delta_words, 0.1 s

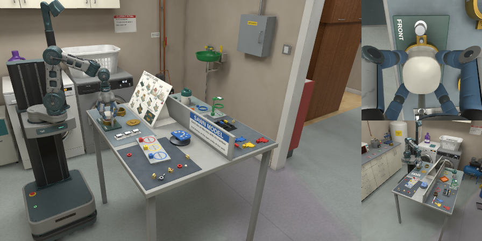R -456 709 1534, 0 100 0, 97 0 -23, 70, tips 0 -45 157, 44 0 157, 0 44 157, -45 0 157. Base. Camera 1667, 1 44 90, 100 -3 0

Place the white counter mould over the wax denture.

R down 9 near 1 close 15t500510498i482498495m499481494r519498495 B500500500
